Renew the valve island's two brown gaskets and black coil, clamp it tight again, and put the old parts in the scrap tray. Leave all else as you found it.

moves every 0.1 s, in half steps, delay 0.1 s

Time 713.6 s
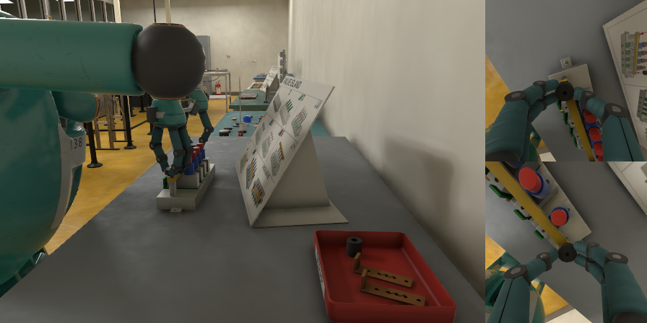C516 R459559443500600500577500436022t500480646i512519646m488519647e476503371 L464558503500600500591500458022t500520646i512481647m488480647e421500563

R498494499501434498500 L500494500499434502500
R498494499501402498500i500501500 L500494500499400502500
R500494497500386500500i500499500 L499496502499386502500
R501492498498382499500i500499500 L500494503500382500500
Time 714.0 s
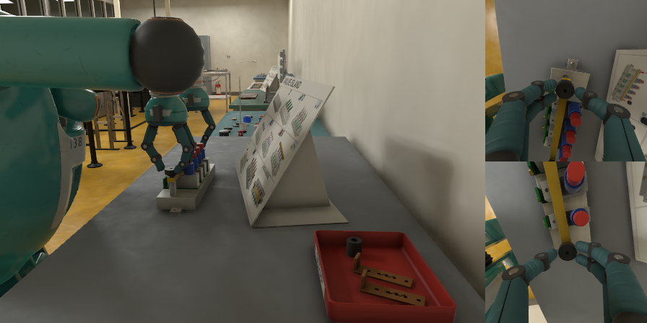C516 R458557443500600500599500488027t500478646i512522646m488522647e476501371 L464557503500600500599500514027t500522646i512478647m488478647e421500563

R501496498498382499500t500499500i500501500 L500496503500382500500t500501500e499492502
R500500497500382500500i500501500 L499498502500382500500
R501500498500382500500 L499498502499382502500
R501500498500382500500e501492498 L497500500499382502500
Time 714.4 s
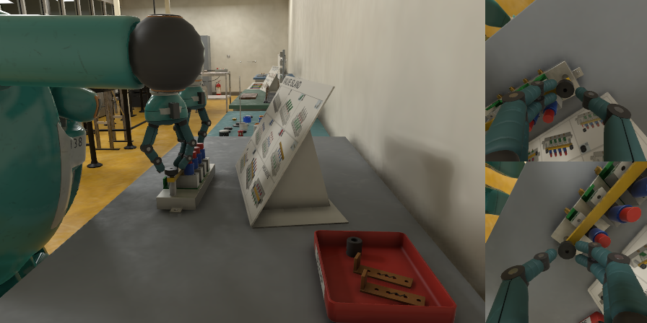C516 R459557443500600500572500569028t500477646i512522646m488522647e476500370 L464556503500600500552500585028t500523646i512478647m488478647e421499563

R501500498500382500500 L497500500499382502500
R503500500500382497500 L498500499500382500500
R502498501500380497500 L500500500500382500500e500496500
R502500501500380500500 L498500499499382502500
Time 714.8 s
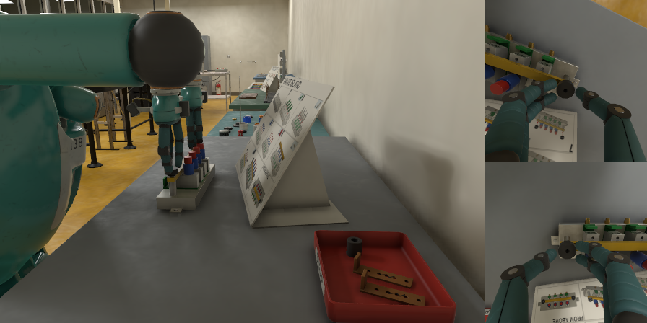C516 R459557443500600500492500600028t500477646i512522646m488522647e476499370 L464556503500600500467500594028t500523646i512478647m488478647e420500564

R502500501500382500500 L498498499499382502500
R502500501501382498500 L498500499499382502500
R502500501500382497500 L498500499500382500500
R502500501498382499500e500492503 L500500497500380500500e501496498
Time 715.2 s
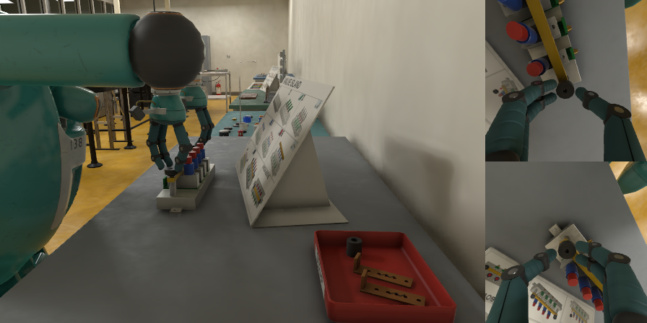C516 R459557443500600501418500557028t500477646i512522646m488522647e476500370 L464556503500600500406500534028t500523646i512478647m488478647e420500564

R499500502498382499500 L501500498500382500500
R500500500500382500500 L501500498499382502500
R499502502500382500500 L500502497499382502500
R500500503501382498500 L501500498500382500500
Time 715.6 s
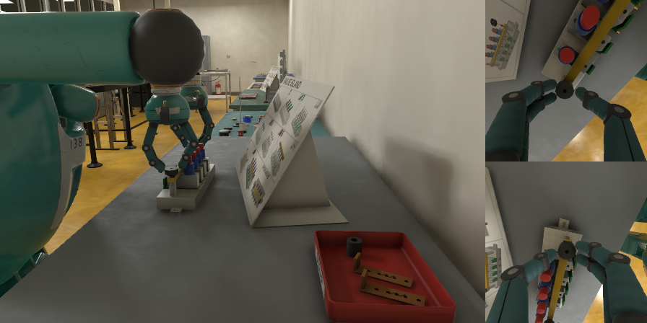C516 R459557443499600500404499472028t500477646i512522646m488522647e476499371 L464556503500600500414500449028t500523646i512478647m488478647e421500563

R499502502501382498500 L502502501500382500500e500498500
R499504502498382499500 L500504500500382500500
R499508502498382499500e500496503 L501508498500382500500
R500510500501390498500 L503510500499390502500
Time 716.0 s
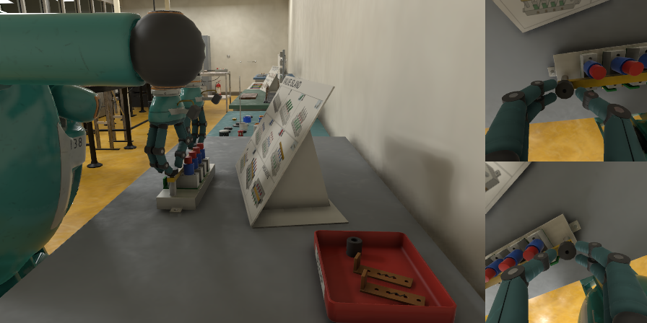C516 R459557444500600500461500408028t500477646i512522646m488522647e476499371 L464557502500600500485500401028t500523646i512478647m488478647e421500563

R498508499501432498500 L502508501499430502500
R498504499500476500500 L500504500500474500500
hold
R500498500500500500500
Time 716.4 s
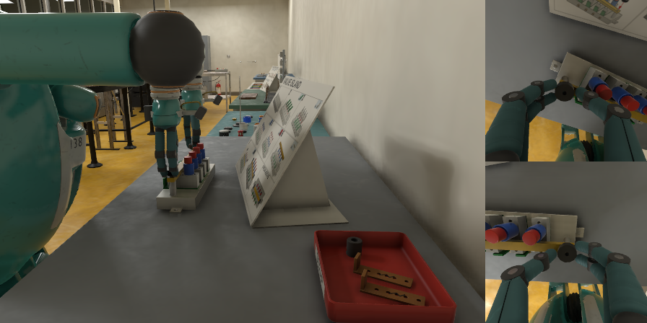C516 R459559443500600500502500400028t500477646i512522646m488522647e476499371 L464558503500600500528500404028t500523646i512478647m488478647e421501563

R500500500t500504500i500496500m500496500 L500500500500502500500t500495500i500504500m500504500
R500500500500504500500t500505500m500495500 L500500500500504500500i500505500m500505500
R500500500500514500500t500505500i500496500m500495500 L500500500500514500500t500495500i500505500m500505500
R500500500500550500500t500501500i500499500m500499500 L498500499500552500500t500499500i500501500m500501500
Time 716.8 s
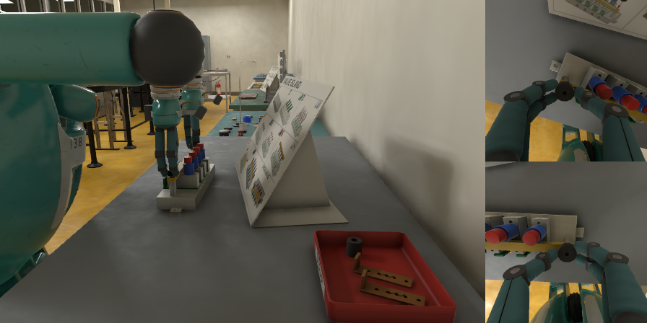C516 R459559443500600500499500400023t500480646i512520647m488519647e476499371 L464558503500600500525500403023t500520646i512480647m488480647e421501563

R503500500500590500500t500506497i500495498m500495498 L498500499500590500500t500493497i500505498m500505498
R503500500502608501500t500513495i500491497m500491497 L498500499501608498500t500487494i500510496m500510496
R503500500502610501500t500517493i500488495m500488495 L500500500501610498500t500483493i500513495m500513495e499492502
R501500498500612503500i500488496 L499500502500612500500t500485494
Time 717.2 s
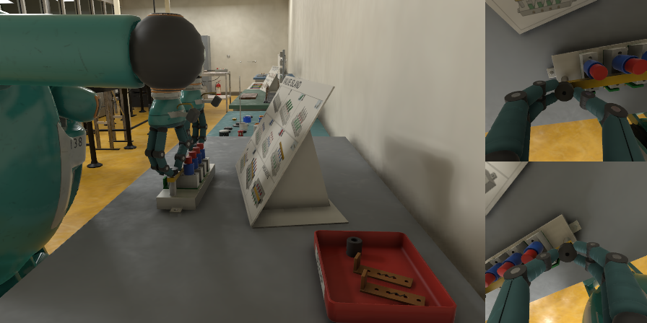C516 R459559443500600500439500421020t500481645i512519646m488518647e476500371 L464558503500600501460501408020t500518645i512481646m488480646e421501563

R501500498499612502500i500487496m500487496 L499498502500612500500t500485494m500513496
R501500498500612500500m500488496 L500498500500610500500
R501500498500612500500e501496498 L502498501500610500500
R501500498500610500500 L502498501500612500500
